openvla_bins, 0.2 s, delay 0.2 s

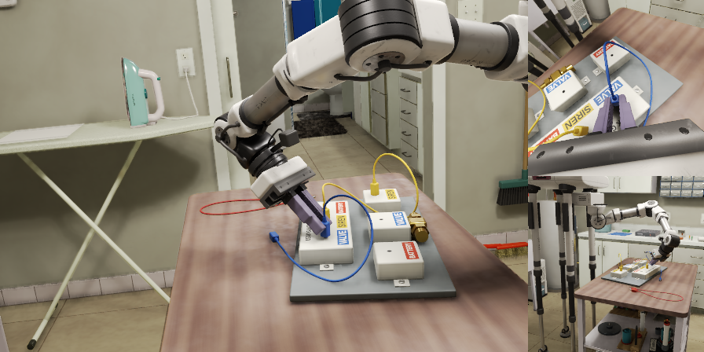R 95 81 961, 64 74 -22, -58 28 -77, 12. Base. Camera 420, -9 -96 -27

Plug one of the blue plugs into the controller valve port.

128 130 129 128 128 128 1 128 128 128
